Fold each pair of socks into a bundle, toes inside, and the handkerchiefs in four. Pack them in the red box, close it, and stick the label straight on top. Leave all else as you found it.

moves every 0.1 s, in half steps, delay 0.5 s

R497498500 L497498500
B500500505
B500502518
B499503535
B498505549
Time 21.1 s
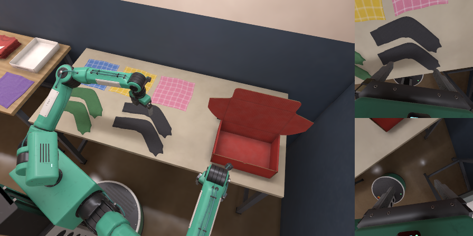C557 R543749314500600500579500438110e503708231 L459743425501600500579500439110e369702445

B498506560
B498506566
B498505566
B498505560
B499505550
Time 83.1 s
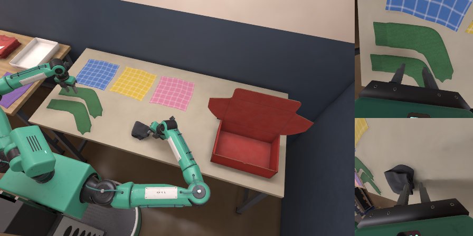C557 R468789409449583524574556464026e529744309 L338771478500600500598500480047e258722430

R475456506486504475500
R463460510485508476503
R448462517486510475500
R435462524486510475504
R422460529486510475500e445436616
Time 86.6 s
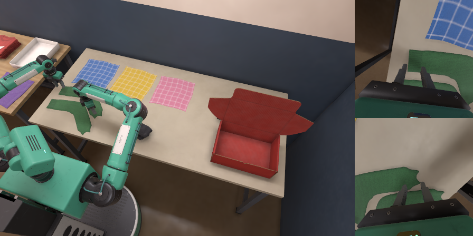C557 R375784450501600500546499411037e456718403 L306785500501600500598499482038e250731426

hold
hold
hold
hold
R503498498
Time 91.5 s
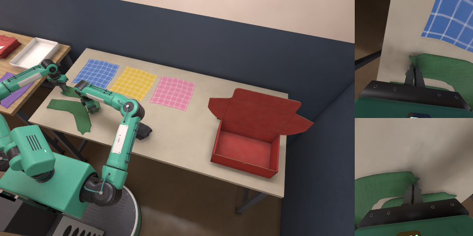C557 R373790455500600501546500411003e451722405 L311789498501600501599499487004e250732427

R488488461 L487488462e481494482
R484494455 L485496456
R481500452e496490498 L484498452
R480504450 L483502450
R482506453 L482504453
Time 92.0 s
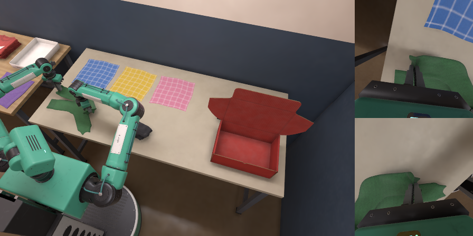C557 R370783448500600501546500411003e451717403 L309782491500600500599500487004e245730422

R486512461 L486512461
R490518470 L490518470
R492528476 L495526476
R494534479 L496532481
R496538481 L496538481
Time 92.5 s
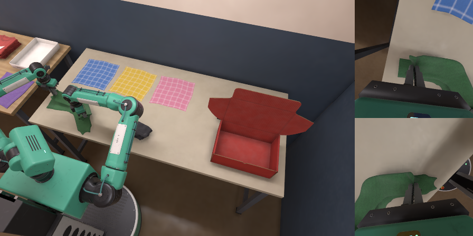C557 R365782436501600500546500411003e451714402 L304781479500600501599500487004e237731415

R496536485 L495538484
R497530490 L497530490
R498520494 L499520496
R502510499 L502508499
hold
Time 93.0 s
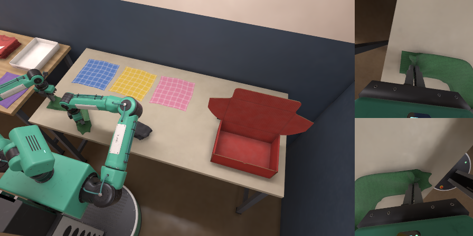C557 R362788428501600500546500411003e449716403 L302787472500600500599500487004e232734410

hold
hold
R500502497e497498500 L500502497
R502506496500500500510e497498500 L500506497500500500510
R504504495500500500506 L499504498500500500505
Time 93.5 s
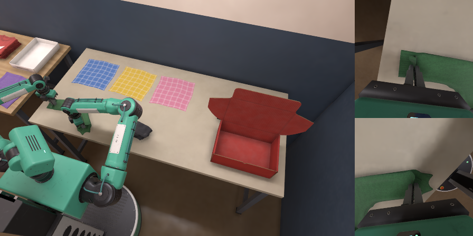C557 R361795427501600500546500411003e449719405 L301795470500600500599500487004e231737409

R505502494500500500503 L494504499500500500512
R504502492 L492504499
R504502489500500500511 L492502499500500500508
R504502489 L490504500
R506502491500500500508 L492502499500500500508
R506502491 L492502499
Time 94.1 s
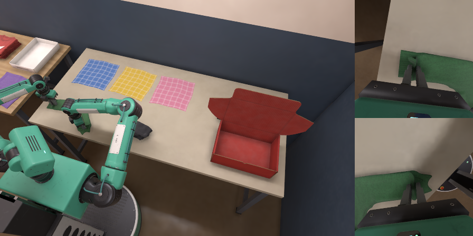C557 R361796426501600500546500411008e449719404 L301795470500600500599500487008e231737408

R506502491500500500508 L492504499498500501508
R504502489 L490502500
R504502489 L492502499
L493502498
L498502497501500502500
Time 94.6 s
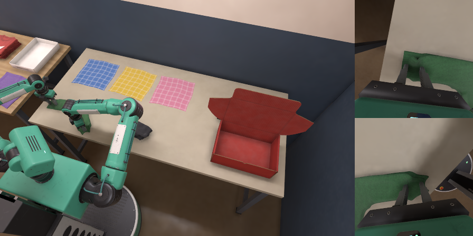C557 R362796424500600500546500411031e450718404 L299795470501600500599499487032e230738407

hold
hold
R502504496 L494484499
R500506497500500500494 L488464501
R500506500 L478458504
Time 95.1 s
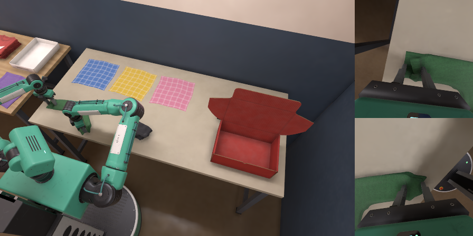C557 R363796423500600501546501411039e451718404 L297795470501600500599499487040e229738406

R500506500497500500495 L469462506
R498506501 L463466508e493490488
R498506501499500498494 L463468508500502500500
R500506503 L463466508
R500506503499500498495 L463466508
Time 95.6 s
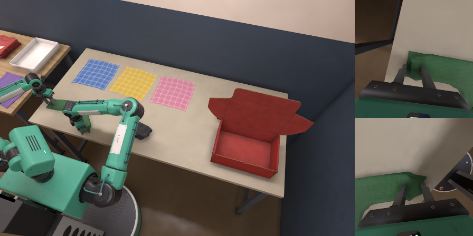C557 R363796423500600501546501411034e451718404 L295792471501600500599499487040e229738406

R498506504 L465468506
R498506504498500501495 L465468506500502500500
R498506504 L465466506
R500506503500500500496 L463466508501502502500
R497506502 L463468508
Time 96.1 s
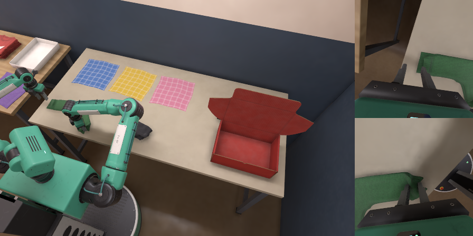C557 R363796424500600501546501411023e450718404 L286783473501600500599499486040e226736402

R497506502500500500495 L462468506
R498506504 L465466506
R500506503 L466468505500502500500
L480480503
R500506500
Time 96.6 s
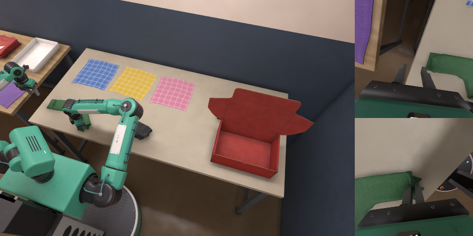C557 R362796425500600500546500411008e450719404 L276774475501600500599499485040e225737399

hold
L502498499
hold
hold
hold
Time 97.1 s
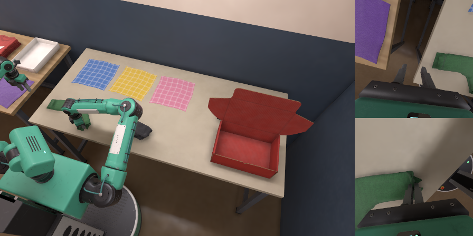C557 R361796426500600500546500411005e449719404 L266767477501600500599499484040e224736398

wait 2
Re493492500
Re485474496
Re482466493
R497502500e482472493
R492488506501496502500e490496500
R485474514502492503500e492504503
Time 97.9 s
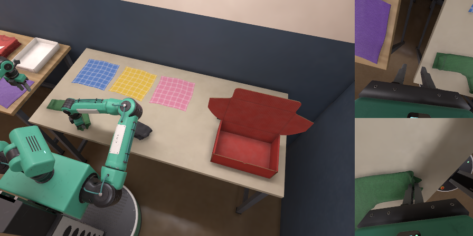C557 R361796426500600500546500411005e449719404 L266767477501600500599499484040e224736398

R482464516502490503500
R479460516504490505500
R479462516504490505500
R479462518505490504500
R479464518505488504500
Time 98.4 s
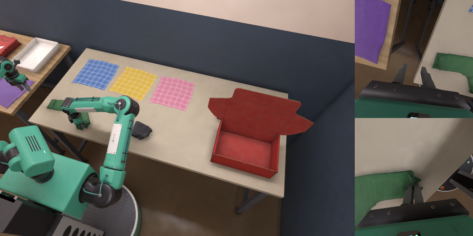C557 R360794428500600501548501412005e446712403 L266767477501600500599499484040e224736398

R476464518504488505500
R476466518504488505500
R476468521506488505500
R474468522506488505500
R472468523505486506500e476496501
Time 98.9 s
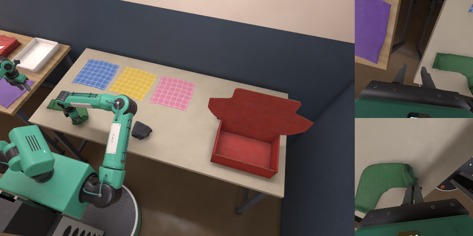C557 R354785433496600504555505417005e443711403 L266767477501600500599499484040e224736398

R472468523505486506500e476498501
R471470524506486505500
R471478524506486505500
R472486526505486506500
R471498524505486506500
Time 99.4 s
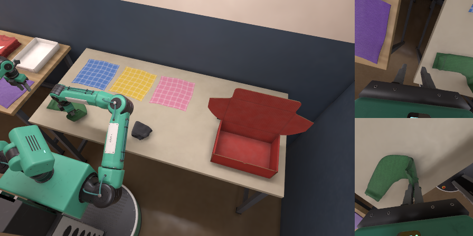C557 R347776439491599507564511424005e439710403 L266767477501600500599499484040e224736398

R471508524506488505500
R472518523506488505500
R472526523505486506500
R474528525505486506500
R472528523506486505500
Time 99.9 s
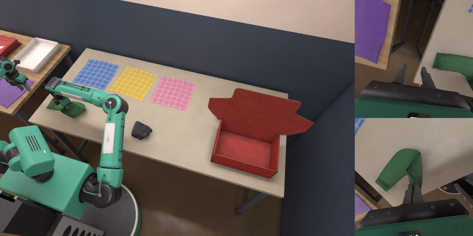C557 R339770447485598509573517434005e433711404 L266767477501600500599499484040e224736398

R474526522506488505500e472524506
R476526521505488506500
R477526520505488506500
R477528520505490504500
R477528520505490504500
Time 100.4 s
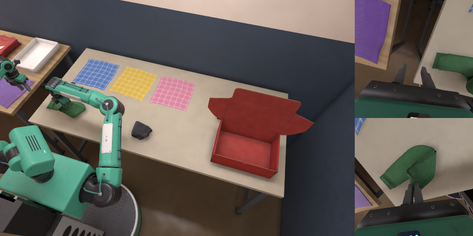C557 R331777454479597511579523444005e427719406 L266767477501600500599499484040e224736398

R479528518505490504500
R480528517504490505500
R482526516504490505500
R482526513504490505500
R486522511505492504500e485568504
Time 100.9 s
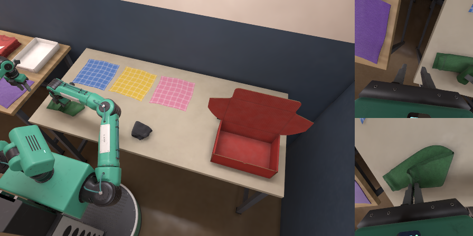C557 R324785460474596513584529453005e420726408 L266767477501600500599499484040e224736398

R495512506505494504500e496566505
R501504502e497534502
Re493506500
hold
hold
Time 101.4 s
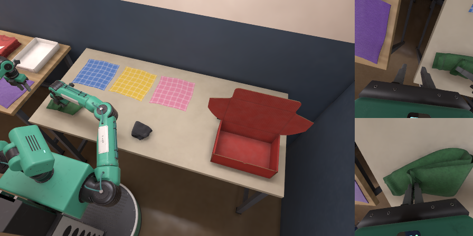C557 R318792465470594513587533462005e415734408 L266767477501600500599499484040e224736398

R500500497500502500510
R502500496500502500519
R503496498500500500500
R505494496500500500506
R509480496
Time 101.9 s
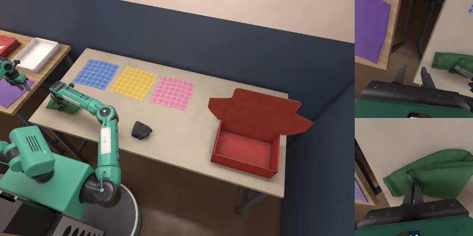C557 R318794466468594514587534464005e415742409 L266767477501600500599499484040e224737398

R512464493500500500506
R517452492
R520450490
R523460490499498498500
R524472489498498494500 L503498498
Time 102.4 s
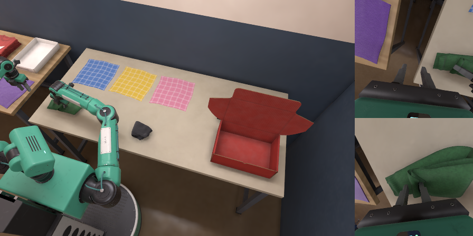C557 R318792466468594514587534464029e415741409 L266767477501600500599499484040e224736398

R527478490498498494500 L503500498500498500500
R529478488498498494500 L505500496
R536480488498498494500 L506502495500498497500
R538480487498498494500e520480500 L508502497
R540480487498500494500 L508502497
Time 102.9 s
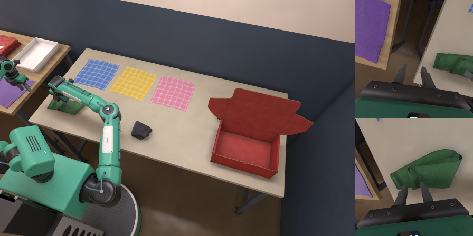C557 R323782464469594513587533464035e420736409 L267767477501600500599499484040e224736398

R542480486498500494500 L511502494
R545484484496498495500 L511504494499498498500
R549482486496498495503 L512504496
R554484485498498494500 L514506495
R554484482498498494500 L515506494
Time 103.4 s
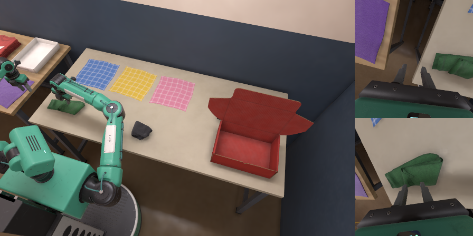C557 R332776462475596511590528465035e426732409 L268768477502600500599498485040e224736398

R558484481498498494500e542486493 L515508494502500499500
R561484482498498494500e544484492 L515508494500498497500
R566486481497498492500e546488491 L515510494
R567488480497498492500 L517510492
R570488480498498494500 L518510494
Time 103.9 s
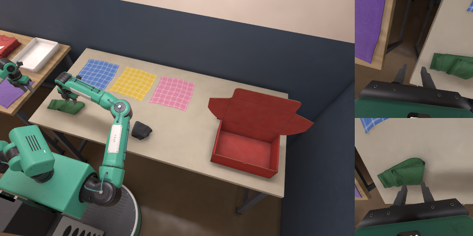C557 R344772458479597509591522466038e436728408 L271770476503600500599497486040e224736398

R573488480498498494500 L520510493500498497500
R577488480498500494500 L521512492
R580490477498500494500e559492478 L521514492
R582490476498498494500e559490476 L522514493
R585492476498498494500e558492474 L524514492
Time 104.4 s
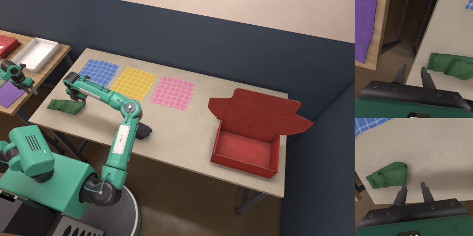C557 R361769453485599506593516467038e450725406 L275773475504600500599496487040e224737398

R588492477498498494500 L524514492499498498500
R591492474496498495500 L526516491
R595492473495498494500 L526516491
R597496472497500492500 L527516490502498499500
R600496473498500494500e565500454 L528518491
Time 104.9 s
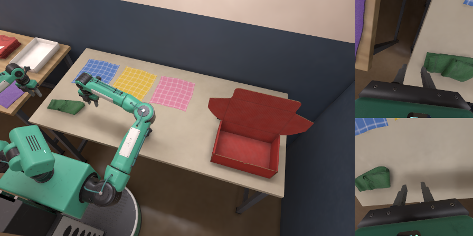C557 R383767448490599505594511468038e467723400 L280778474505600500599495487040e224737399

R601496471498498494500e564500449 L528518491500500497500
R606496471497498492500e562502446 L530518490e507494512
R601498471498498494500 L527518490499498498500
R564498482 L518510494
R522498493499500498500 L506502495500500500500
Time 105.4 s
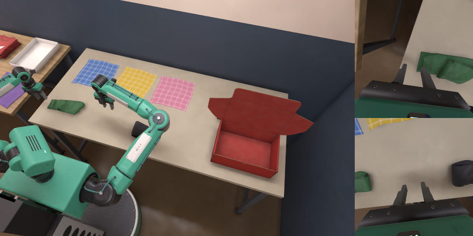C557 R408765441496600502595505468038e485723390 L287783472506600500599494489040e225738400

R499498498
L499498498
hold
hold
hold
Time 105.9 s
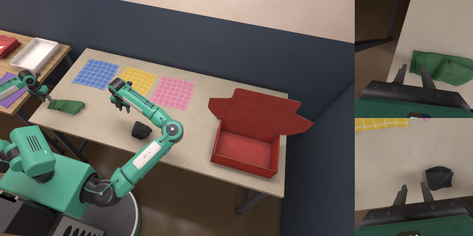C557 R430765436499600501595501470038e501724376 L294787470507600499599493490040e227737402

L502496499
hold
hold
hold
L520520497501500502503
L535540496501500504500
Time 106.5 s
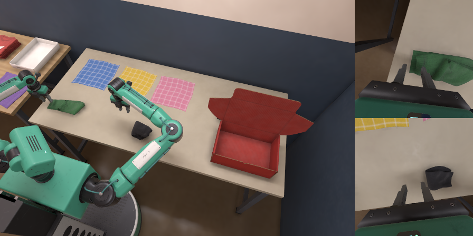C557 R430765436500600500595500469038e501724376 L293787470507600499599493490040e227737402

L526540498
L509524498
L500514497
L500506497
L500504497
hold
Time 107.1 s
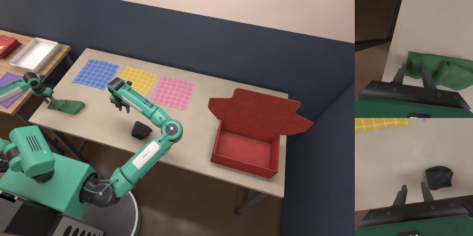C557 R430765436500600500595500469038e501724376 L298793471505600499599494489043e228737405

L500504497
hold
hold
hold
L500506497499500498494
L503506498
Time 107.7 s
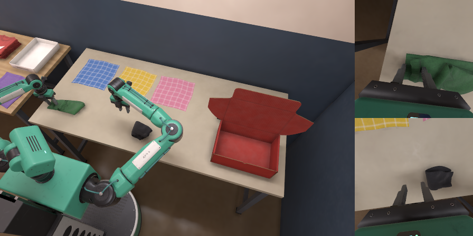C557 R430765436500600500595500470038e501724377 L298795471505600500599495490043e229738406

L505506496500500500491
L508506497
L508506497500500500495
hold
L505506496499500498494
L506506495
L506506495500500500494
L508506497
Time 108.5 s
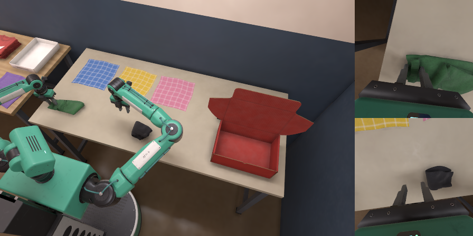C557 R430765436500600500595500470038e501724377 L299795471505600500599495490030e229738406

L506506498500500500495
L505506496
L505506496498500501495
L505506496498500501495
L505506496
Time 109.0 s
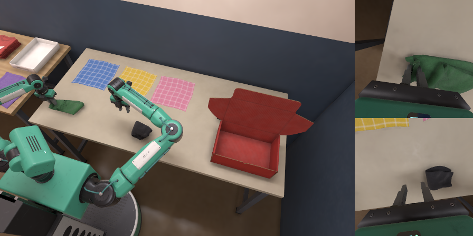C557 R430765436500600500595500470038e501724377 L300795470506600500599494490014e229738407

L505506496
hold
hold
hold
hold
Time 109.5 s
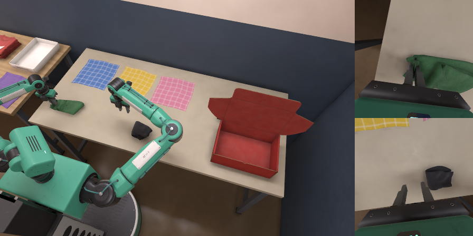C557 R430765436500600500595500470038e501724377 L301795470505600500599495490006e230738407

L506494495500502503500
L512482493500504507500
L520472493502504509500
L524466492503502510500e522474523
L528462491504502512500e524474525
L530460490504504515500e530476530
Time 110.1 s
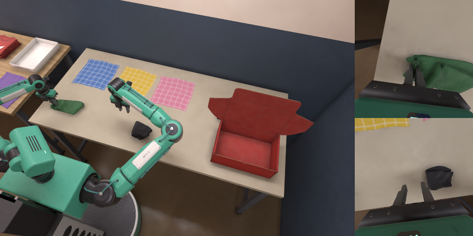C557 R430765436500600500595500470038e501724377 L302795470505600500599495490006e230738408

L534462489502506516500e535474534
L539460488502506516500
L540460487503506518500
L540462487504506519500
L542466486504506519500
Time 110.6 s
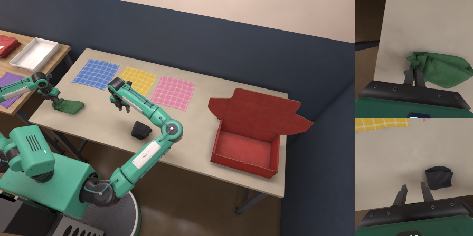C557 R430765436500600500595500469038e501724376 L308787469496600502599504487006e234733412

L543476488504506519500
L543492488504506519500
L543508488504506519500e562478536
L542520486504506519500
L540524487504506519500
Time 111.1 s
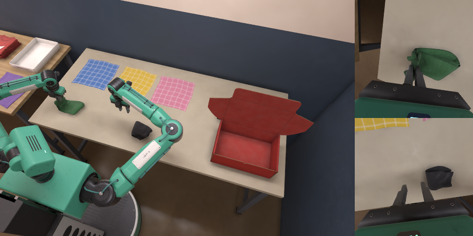C557 R430765436500600500595500469038e501724377 L318777466480598505596520482006e245726421

L538524487503504518500e566482531
L536524488504504515500e565472524
L534524489504504515500e567478522
L534528489505506516500
L536530491505506516500
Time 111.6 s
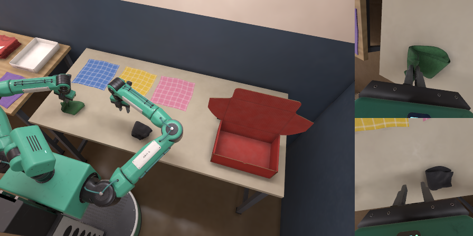C557 R430765436500600500595500470038e501724377 L330779463463592511590538478006e260719430

L534532489504504515500
L521520492502502509500
hold
hold
hold
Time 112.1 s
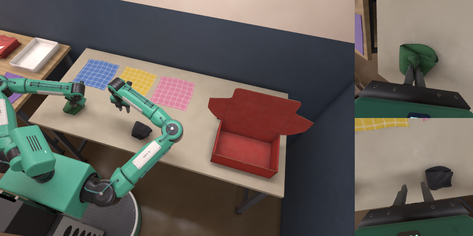C557 R430765436500600500595500469038e501724376 L340786461450585516582552476006e277715437

hold
hold
L499500498
L497500500
hold
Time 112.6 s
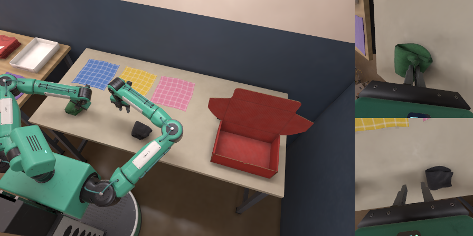C557 R430765436500600500595500470038e501724376 L344790460446582517579557476006e286716440

hold
hold
L501498494
L501498492501500502510
L502498493501500502503
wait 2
L500498497500500500507
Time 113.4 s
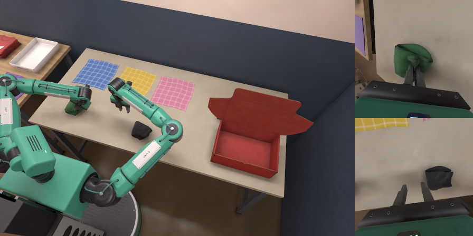C557 R430765436500600500595500469038e501724376 L344790460446582517579557476006e285716440

hold
L500498497500500500508
L500496497
L503496498
L511496494e516490501
